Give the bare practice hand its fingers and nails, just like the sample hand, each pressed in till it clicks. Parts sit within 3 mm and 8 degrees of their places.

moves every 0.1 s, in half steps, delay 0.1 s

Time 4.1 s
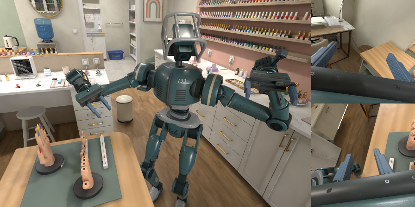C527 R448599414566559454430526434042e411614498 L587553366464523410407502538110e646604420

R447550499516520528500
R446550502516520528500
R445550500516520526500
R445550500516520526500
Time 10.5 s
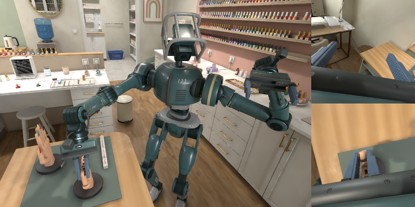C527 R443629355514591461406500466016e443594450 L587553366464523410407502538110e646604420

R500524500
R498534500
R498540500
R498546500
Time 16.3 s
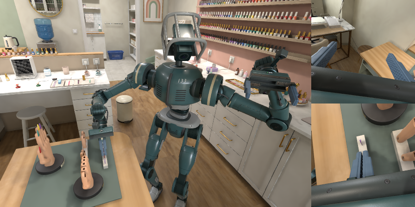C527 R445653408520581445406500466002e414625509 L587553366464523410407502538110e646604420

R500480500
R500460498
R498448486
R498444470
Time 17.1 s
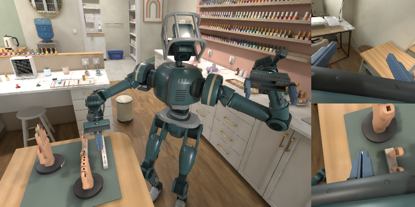C527 R444635397520581445406500466001e415620495 L587553366464523410407502538110e646604420

R494428414
R494436412
R495448410
R496458412
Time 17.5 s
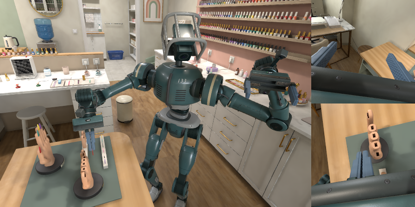C527 R442620379520581445406500466001e420610475 L587553366464523410407502538110e646604420

R496478428
R495494448
R496502472
hold
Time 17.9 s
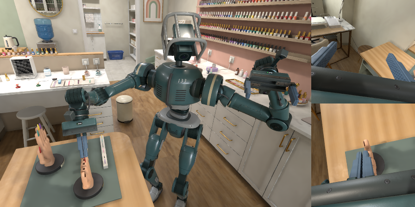C527 R442615364520581445406500466001e428601462 L587554366464523410407502538110e646604420

hold
hold
R507502479
R516502457
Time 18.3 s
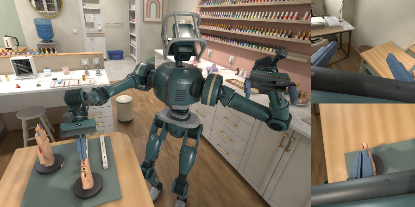C527 R442615363520581445406500466001e429601462 L587553366464523410407502538110e646604420

R520508457
R514514470
R504516483
R499516494
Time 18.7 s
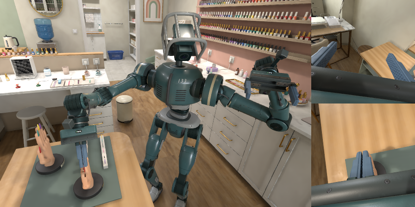C527 R445616355520581445406500466001e435598456 L587554366464523410407502538110e646604420

R500518498
R498518500
R498518500
R500520500
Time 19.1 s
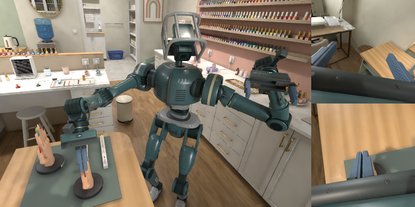C527 R445620354520581445406500466001e435599456 L587553366464523410407502538110e646604420

R500526500
R500530500
R498530500
hold
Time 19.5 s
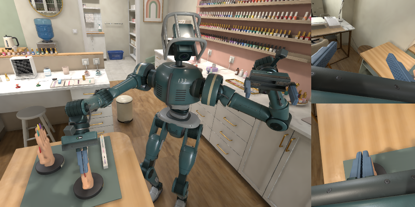C527 R445621354520580443406499466001e435601456 L587553366464522410407502538110e646604420

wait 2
R498514500
R498506500
R498504500504500499500
R498502502502500500517
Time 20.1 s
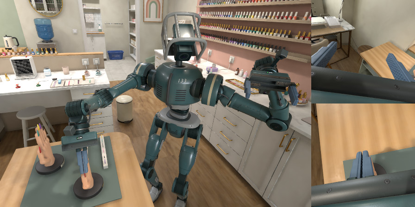C527 R445621354520580444406500466001e435601456 L587554366464523410407502538110e646604420

hold
hold
R500500500
hold
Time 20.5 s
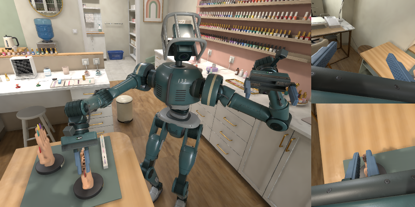C527 R444622354520581444406500466018e435601456 L587553366464523410407502538110e646604420

hold
hold
R491500523502500500516e488518514
R481500549e465526535
R466504574e446536560
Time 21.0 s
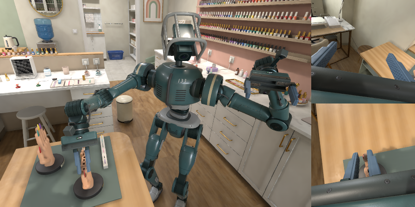C527 R444622356520581445406500466021e434602457 L587554366464523410407502538110e646604420

R460508589
R459514597502498502500
R460516601
R460516601504500499500
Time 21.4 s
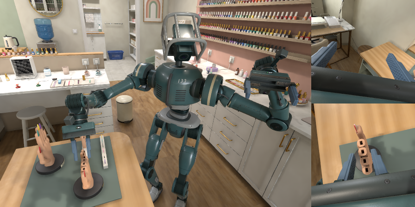C527 R436623373520582445406500466034e422609472 L586553366464523410407502538110e646604420

R458518599504500499500
R457518597
R457518597
R460520599502500500500
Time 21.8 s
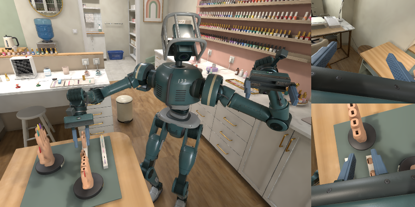C527 R428627394519582447406500466034e413614492 L587553366464523410407502538110e646604420

R460522599504500501500
R459522597
R459524595
R460526590502498500500
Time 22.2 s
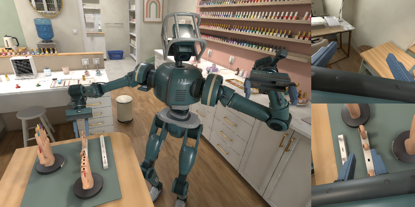C527 R419631415519583448406500466034e409613514 L587553366464523410407502538110e646604420

R463526582
R473522562502500500500
R484518541
R491510521
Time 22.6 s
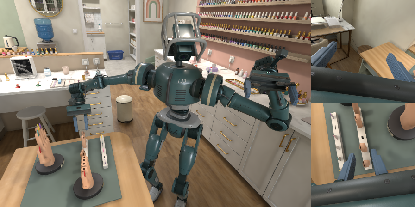C527 R412636432519584449406500466034e409606534 L587553366464523410407502538110e646604420

hold
hold
hold
R500520502
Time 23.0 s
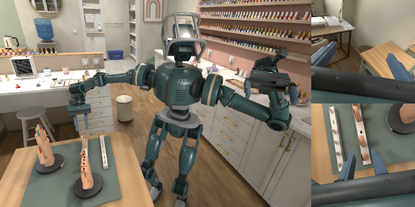C527 R410638435519584449406500466034e409604537 L587553366464523410407502538110e646604420

R500538502
R500544502
R500536500
R500524500
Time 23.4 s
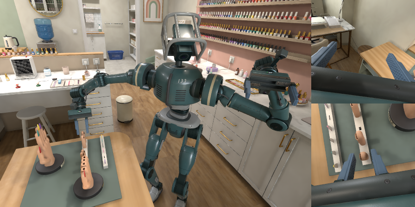C527 R411645436519584449406501466034e409605538 L587553366464523410407502538110e646604420

R500512500
R500504500
hold
R500500500500500502466
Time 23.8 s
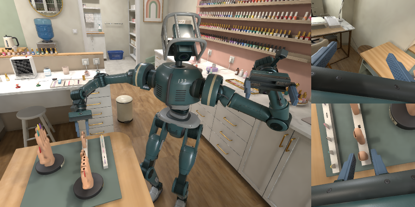C527 R411647435519584449406500466034e410605538 L587553366464523410407502538110e646604420

hold
R500500500500500500500
hold
hold
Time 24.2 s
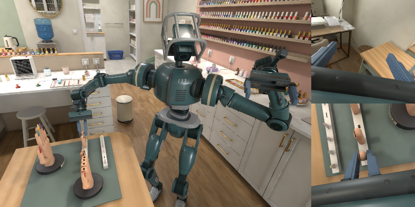C527 R410647435518584449406500466017e410605538 L587553366464523410407502538110e646604420

hold
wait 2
R500474500
R502444498
R503414492
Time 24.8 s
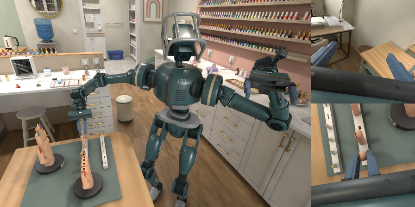C527 R410644435519584449406500466016e409605538 L586553366464523410407502538110e646604420

R508398483
R515396465
R521404449
R528420429
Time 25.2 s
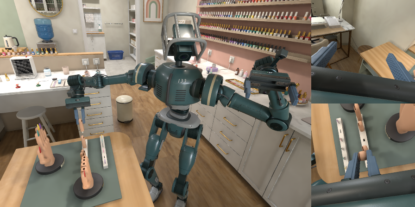C527 R413623430519584449406500466016e408605530 L587553366464523410407502538110e646604420

R535436416
R539452408
R540464401
R542478397
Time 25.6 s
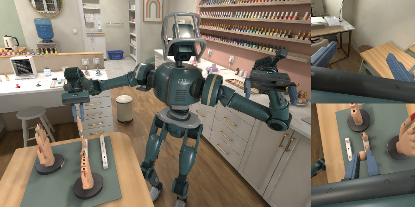C527 R420610412519584449406500465016e407606505 L587553366464523410407502538110e646604420

R544488395
R544496395
R542502397
R542508399
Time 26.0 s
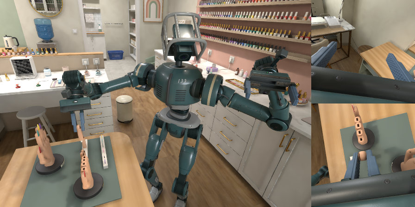C527 R429608390518584450406500465016e414603483 L587553366464523410407502538110e646604420

R539510406
R529508423
R521506447
R510504472498500498500
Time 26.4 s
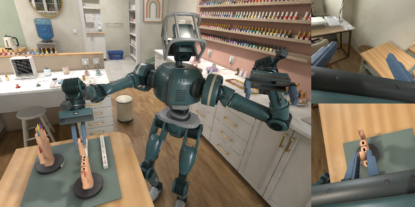C527 R437609372518584450406500466016e423599467 L587554366464523410407502538110e646604420

hold
hold
hold
hold
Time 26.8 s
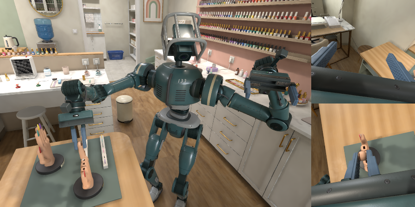C527 R438609370519584449406500465016e425598465 L587553366464523410407502538110e646604420

R507502481
R513504462
R514510460
R510518474500502500500
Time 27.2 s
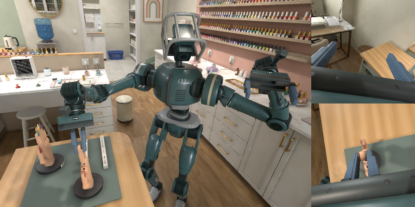C527 R439610365519584449406500465016e428597461 L587554366464523410407502538110e646604420

R505518489500502500500
R500516498
R500516500
R500518500
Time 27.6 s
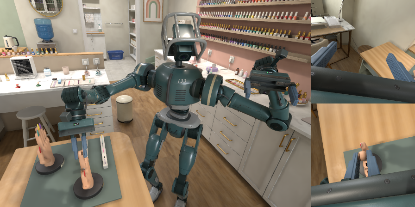C527 R440614363518584449406500466016e430597459 L587553366464523410407502538110e646604420

R500520500
R500522500
R500524500
R500534500
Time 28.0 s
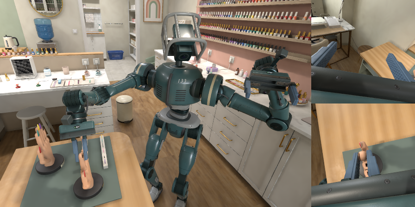C527 R440616363518583448406500466016e430599460 L587553366464522410407502538110e646604420

R500540498
R500544498
R498546500
R498546500
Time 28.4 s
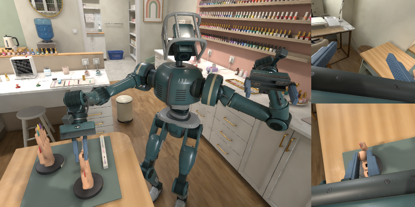C527 R441616362518582446406499466016e429600461 L587553366464522410407502538110e646604420

hold
hold
R498528500
R498512500
R498504500
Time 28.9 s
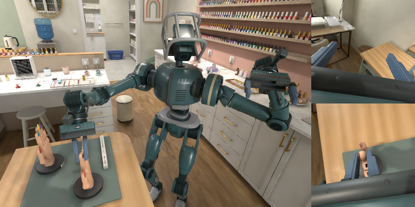C527 R441616362518582446406499466016e429600461 L587554366464522410407502538110e646604420

R500498500
hold
R500496500
hold
hold
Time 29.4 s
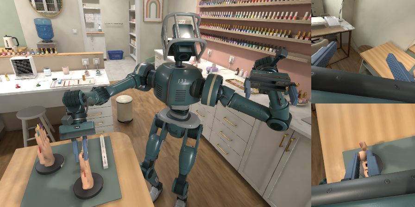C527 R441616362518584449406500466016e430599460 L587553366464523410407502538110e646604420

R498496500502500500518
hold
hold
R502502500
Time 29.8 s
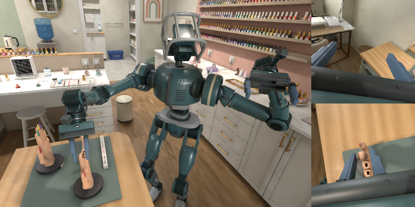C527 R440616362518584449406500466034e430599460 L587553366464523410407502538110e646604420

hold
hold
hold
R494500527
R488502554500500500484
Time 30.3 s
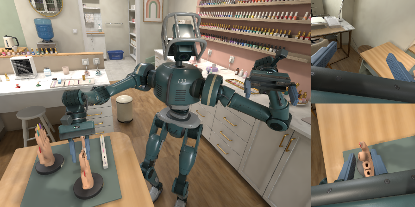C527 R440616362518584449406500466034e430598460 L587553366464523410407502538110e646604420

R485518581e453548565
R489536596
R492548602
R495552604
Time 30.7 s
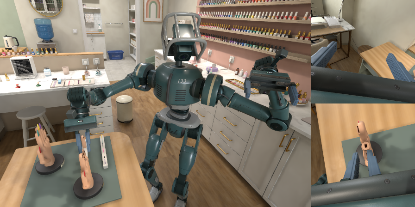C527 R438620378518584449406500466018e421607473 L587553366464523410407502538110e646604420

R494554600
R494556600
R494554600
R494554602
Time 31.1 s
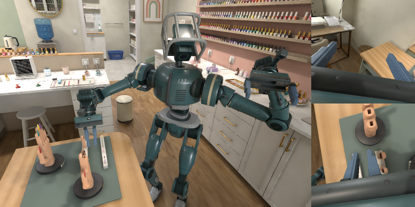C527 R437631399518584449406500466018e413616494 L587553366464523410407502538110e646604420

R494552602500498500500
R496550600
R495544594
R494538584
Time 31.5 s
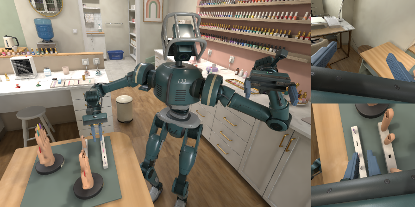C527 R436642421519584449406500466018e410616520 L587553366464523410407502538110e646604420

R495528561
R497518539
R499510518
hold
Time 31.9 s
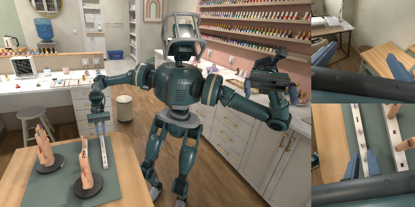C527 R435648435519584449406500466018e410608536 L587553366464523410407502538110e646604420

R500500500
hold
R500502500
R500516498
R500530498
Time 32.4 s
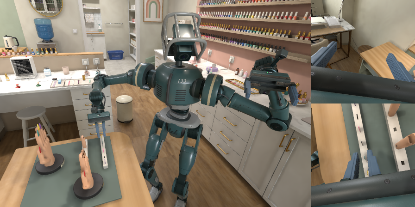C527 R435648435519584449406500466018e410607537 L587553366464523410407502538110e646604420

R500526500
R500514500
hold
hold
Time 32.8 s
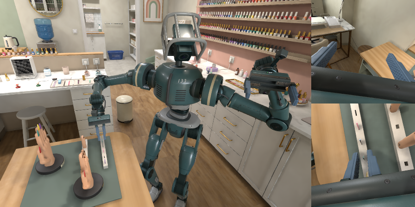C527 R435653435519584449406500466018e410609537 L587553366464523410407502538110e646604420

hold
R500500500500500500482
hold
hold
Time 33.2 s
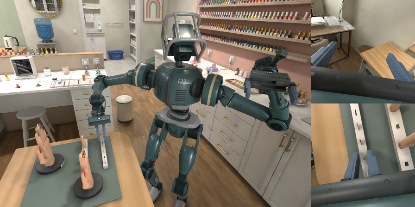C527 R435653435519584449406500466013e410609537 L587553366464523410407502538110e646604420

hold
hold
hold
R500480500
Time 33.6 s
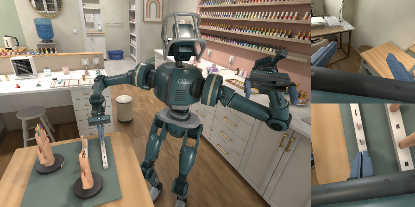C527 R435653435519584449406500466001e410609537 L587553366464523410407502538110e646604420

R500462498
R500454486
R503456467
R504448443
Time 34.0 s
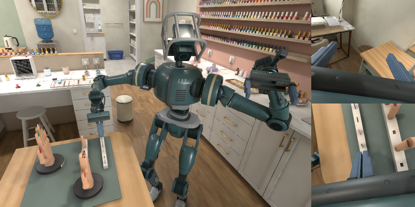C527 R435646433519584449406500466001e410608535 L587553366464523410407502538110e646604420

R505438424
R506432414
R506432412
R505432410
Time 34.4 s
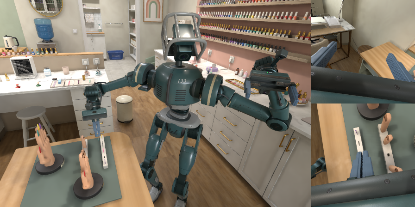C527 R436633417519584449406500465001e409615516 L587553366464523410407502538110e646604420

R507434410500502500500
R507436410
R505436410
R505438410
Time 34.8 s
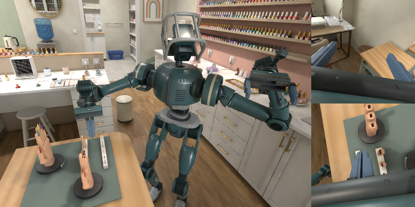C527 R437618398519584450406501466001e412611491 L587553366464523410407502538110e646604420

R505438410
R507440410
R506446414
R504460431
